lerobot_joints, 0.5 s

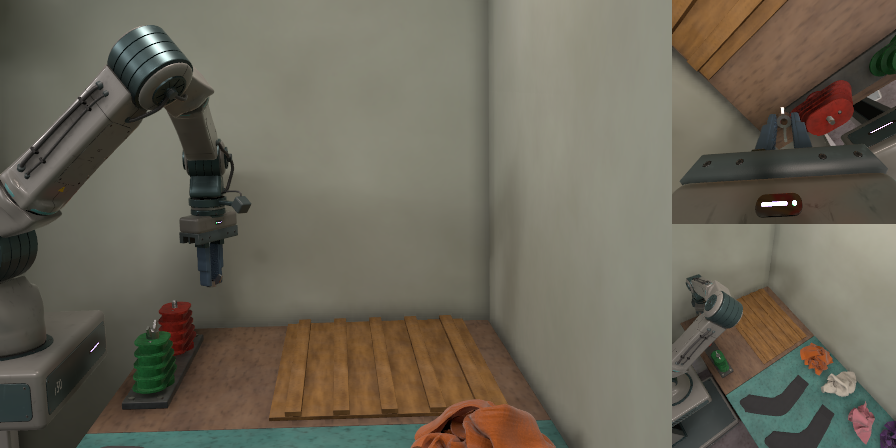R joints 16 46 78 123 -53 60 -57, 358 272 129, -1 0 -100, -54 -84 0, 20. Torso joints 499. Base. Camera 605 -1321 478, -1 99 -16, 100 0 -3
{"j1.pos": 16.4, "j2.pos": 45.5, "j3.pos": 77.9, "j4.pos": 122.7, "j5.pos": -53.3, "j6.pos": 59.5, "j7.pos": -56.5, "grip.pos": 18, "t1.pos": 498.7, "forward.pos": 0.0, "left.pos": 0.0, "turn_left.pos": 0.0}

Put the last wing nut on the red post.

{"j1.pos": 21.6, "j2.pos": 47.5, "j3.pos": 88.0, "j4.pos": 135.1, "j5.pos": -57.4, "j6.pos": 59.8, "j7.pos": -75.8, "grip.pos": 9, "t1.pos": 500.1, "forward.pos": 0.0, "left.pos": 0.0, "turn_left.pos": 0.0}
